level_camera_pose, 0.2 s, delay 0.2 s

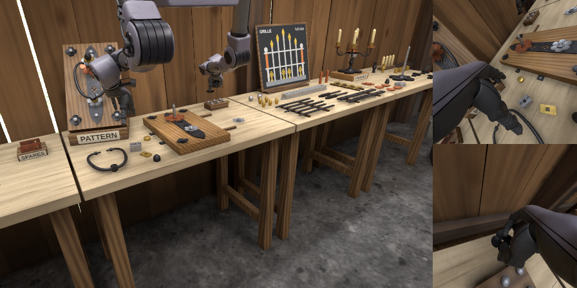R -46 427 1630, -25 97 6, 23 0 97, 4, tips 16 32 109, 22 57 110, 5 44 66, -12 41 58, -27 38 53. L -345 349 993, 0 100 0, 5 0 -100, 96, tips 15 12 123, 26 -105 124, 5 -106 125, -16 -106 122, -40 -102 103. Base. Camera 1323, -1 43 90, 100 3 0
R489607658475597506523500597004t500500500i500500500m500500500r500500500l500500500 L414587498500600500505500400096t500500500i500500500m500500500r500500500l500500500 B500500500

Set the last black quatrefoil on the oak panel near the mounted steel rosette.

R489606657475597505523500597000t501511495i499492495m500501497r500502498l500501498
